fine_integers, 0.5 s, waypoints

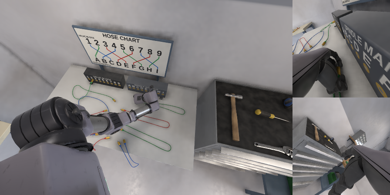R 407 -311 295, 48 -16 -86, 87 20 44, 96, tips 15 -12 123, 26 105 124, 5 106 125, -16 106 122, -40 102 103. L 367 485 -2, 21 17 -96, 80 -60 7, 12, tips 16 -27 109, 23 -65 110, 5 -44 74, -11 -40 66, -27 -38 60. Base. Head 62 62. Camera 191 57 896, 22 41 -88, 88 -47 0
40658,-31088,29520,17037,20159,2648,9600,1508,-1213,12304,2592,10549,12442,500,10640,12529,-1611,10630,12170,-3974,10212,10313,36678,48513,-212,-27287,-13840,-4029,1247,1569,-2698,10859,2255,-6533,10967,500,-4357,7385,-1131,-4019,6606,-2710,-3791,5952,0,0,0,10781,10833

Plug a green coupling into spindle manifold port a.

40619,-31110,29516,17036,20158,2644,9600,1499,-1201,12307,2591,10539,12445,500,10631,12533,-1610,10615,12175,-3972,10200,10320,33825,45320,-305,-27296,-13864,-4020,1262,1559,-2791,10892,2252,-6599,10965,500,-4361,7477,-1135,-4019,6615,-2749,-3831,5892,-14,6,1,10777,10833
